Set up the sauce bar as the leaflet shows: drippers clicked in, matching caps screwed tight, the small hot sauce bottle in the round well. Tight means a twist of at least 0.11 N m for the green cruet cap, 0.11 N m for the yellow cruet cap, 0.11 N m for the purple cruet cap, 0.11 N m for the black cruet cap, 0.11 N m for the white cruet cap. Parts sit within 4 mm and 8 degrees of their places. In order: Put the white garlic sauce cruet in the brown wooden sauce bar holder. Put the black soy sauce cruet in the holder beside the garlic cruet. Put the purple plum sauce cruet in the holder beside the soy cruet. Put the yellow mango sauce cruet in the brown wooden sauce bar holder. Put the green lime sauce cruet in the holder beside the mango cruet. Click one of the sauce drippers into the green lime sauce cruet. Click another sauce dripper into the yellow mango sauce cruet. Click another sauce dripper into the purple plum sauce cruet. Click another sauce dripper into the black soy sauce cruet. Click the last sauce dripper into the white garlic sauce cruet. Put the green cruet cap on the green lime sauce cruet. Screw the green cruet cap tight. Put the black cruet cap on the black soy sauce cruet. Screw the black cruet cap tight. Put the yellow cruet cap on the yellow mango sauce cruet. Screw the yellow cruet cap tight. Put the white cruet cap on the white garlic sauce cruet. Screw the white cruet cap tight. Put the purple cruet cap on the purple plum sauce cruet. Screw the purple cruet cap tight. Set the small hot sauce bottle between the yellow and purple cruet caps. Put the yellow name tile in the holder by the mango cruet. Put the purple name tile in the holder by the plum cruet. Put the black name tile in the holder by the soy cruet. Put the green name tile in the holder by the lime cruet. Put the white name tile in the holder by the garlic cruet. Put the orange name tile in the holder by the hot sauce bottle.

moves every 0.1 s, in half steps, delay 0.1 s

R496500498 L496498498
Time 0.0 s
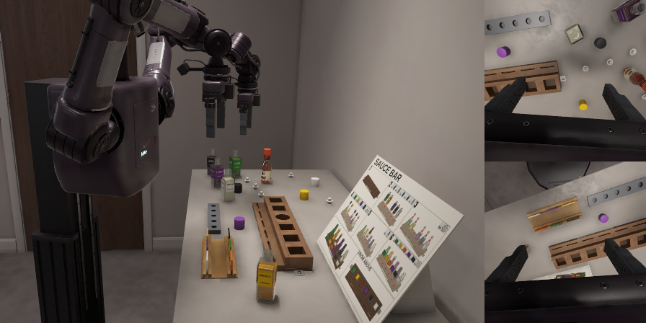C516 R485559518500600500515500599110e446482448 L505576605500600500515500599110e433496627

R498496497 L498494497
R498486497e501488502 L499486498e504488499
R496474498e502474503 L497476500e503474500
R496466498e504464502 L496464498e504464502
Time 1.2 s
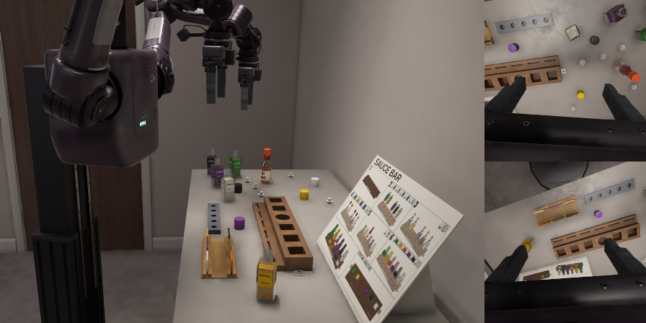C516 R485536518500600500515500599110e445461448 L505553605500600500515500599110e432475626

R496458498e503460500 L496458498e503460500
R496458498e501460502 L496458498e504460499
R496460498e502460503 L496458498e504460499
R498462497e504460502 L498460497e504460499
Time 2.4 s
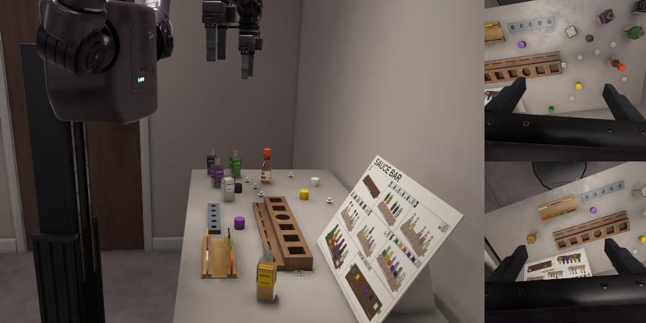C516 R485514518500600500515500599110e446437448 L505531605500600500515500599110e433452627

L496496498
hold
hold
R496498498
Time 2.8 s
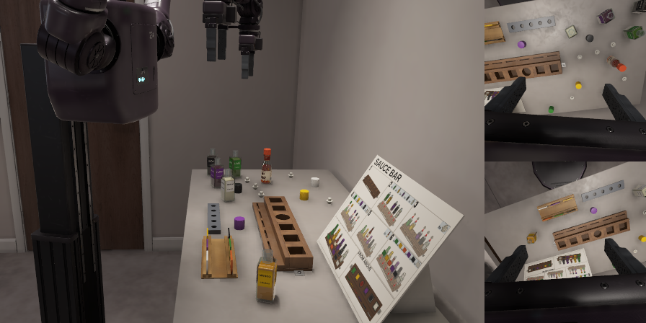C516 R485514518500600500515500599110e446437448 L505531605500600500515500599110e433452627

L497498500
L498500504499504498500
L499504511498508497500
L497506520499512496500
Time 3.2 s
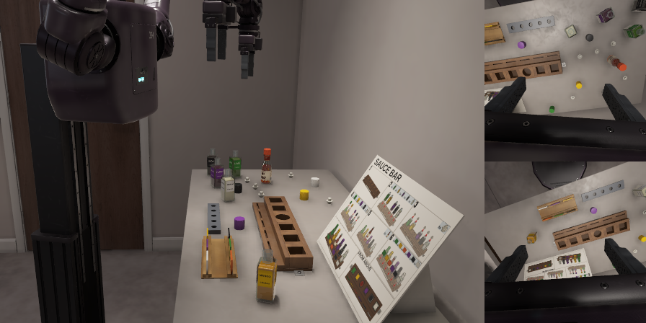C516 R485514518500600500515500599110e446437448 L505532607501600499518501598110e431452628

L495510526498516494500e489520519
L493516530498518494500e487530525
L493522533497522492500e485532527
L493528533495528494500e483536528
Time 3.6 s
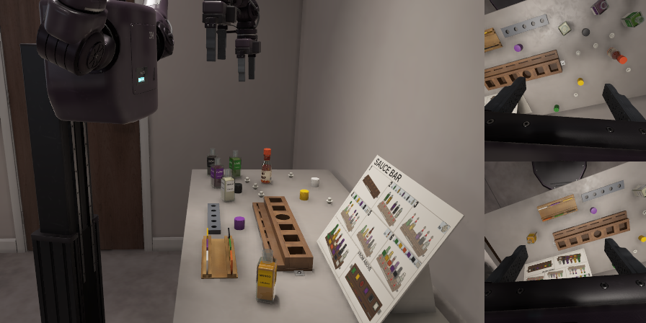C516 R485514518500600500515500599110e446437448 L505535614505600496532502595110e427458633

L493534533497534492500e486542528
L492542532497538492500e486546528
L488548527500542493500e487552530
L489554521500546493500e493558530
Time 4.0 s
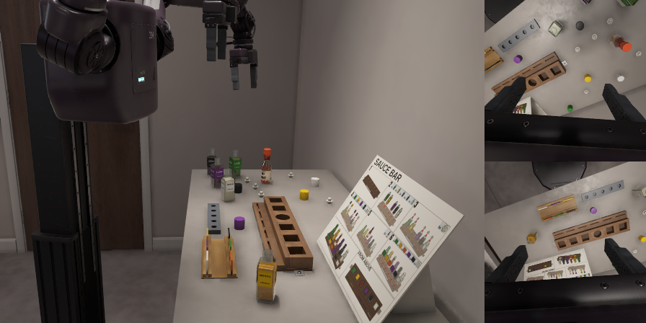C516 R485514518500600500515500599110e446437448 L504544620508599491554503584110e424466637

L490560513500552493500e499560528
L492566506500556493500e503562528
L493568498501560494500e508564527
L497568490502564493500e517562522
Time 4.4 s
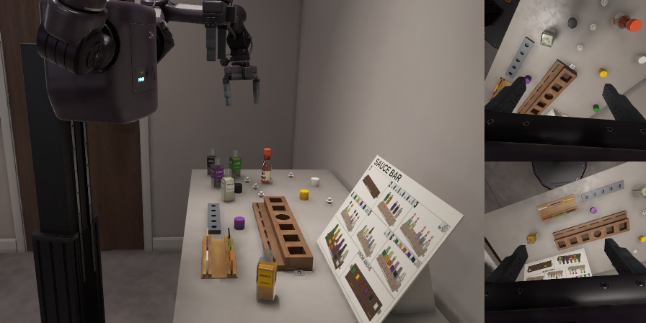C516 R485514518500600500515500599110e446437448 L502560623509599486587499550110e423482645

L498568484505568494500e522560519
L497564477505570494500e528556514
L499560473505570494500e533554510
L501554472506570495500e533544510
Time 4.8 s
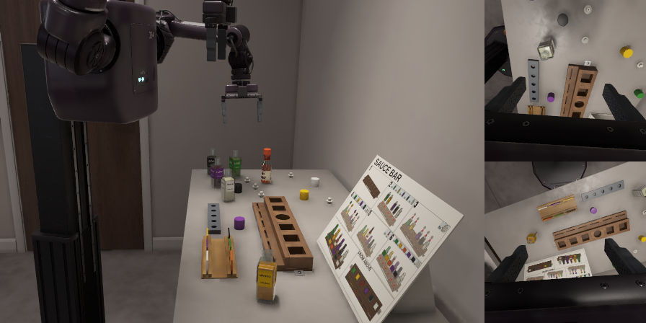C516 R485514518500600500515500599110e446437448 L502573619506599485600495506110e427492648

L501550472508572494500e535540506
L502546473509570496500e539538505
L503538478509566496500e538528501
L503532480509562496500e537520499
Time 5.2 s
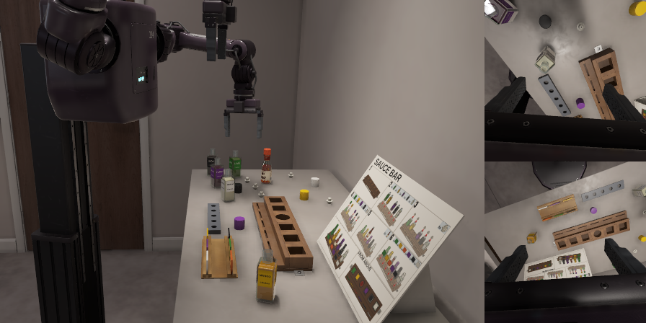C516 R485514518500600500515500599110e446437448 L503584614502599489588493453110e435501649

L502526483509558498500e536516500
L502520486509550498500e534512499
L501516489509544498500e529508495
L502512493509538498500e525506496
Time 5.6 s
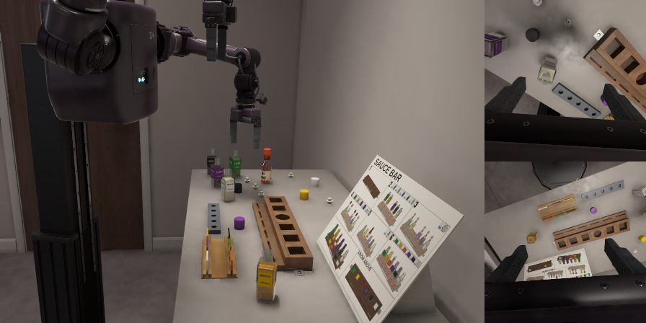C516 R485514518500600500515500599110e446437448 L505591611500600495561496421110e442505649

L502510496507530500500e522504496
L500506497504520499500e515502496
L499502496502512499500
hold
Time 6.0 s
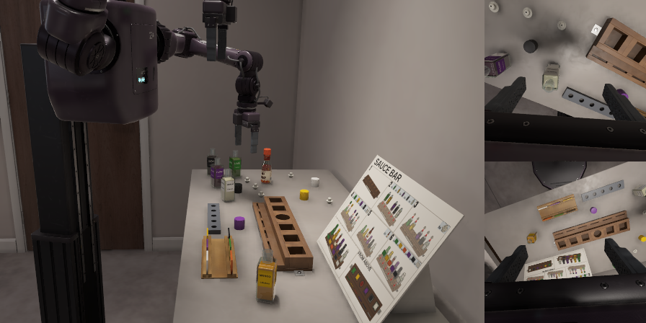C516 R485514518500600500515500599110e446437448 L505593610500600500543500410110e446505648

hold
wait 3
L496496498
hold
hold
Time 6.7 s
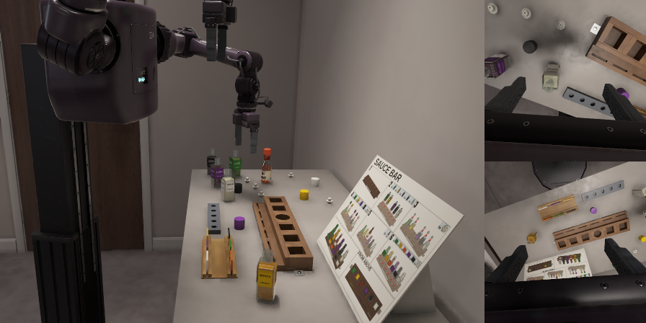C516 R485514518500600500515500599110e446437448 L505592610500600499542499409110e446505648

R495498476502520499500 L479496499503500500460
R490502454502542499500 L460502503503500500460
R486528433500560500500 L442528504500502500460
R485556418500574500500 L434554505500502500462
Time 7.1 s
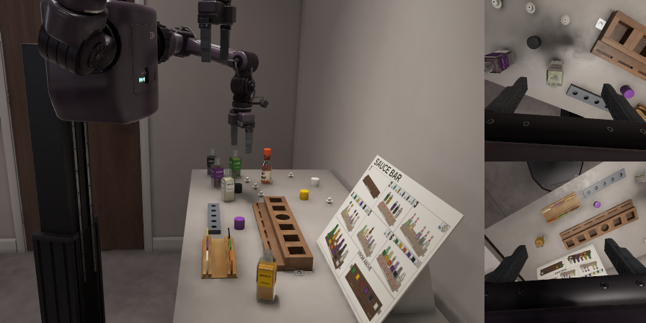C516 R484515512500600500536500593110e446439443 L500594611500600500542500409098e443505649

R486568415500580500500 L449556506
R486570415500580500500 L472544503
R488570416500578500500e499546430 L488524501
R487570417500580500500e489546433
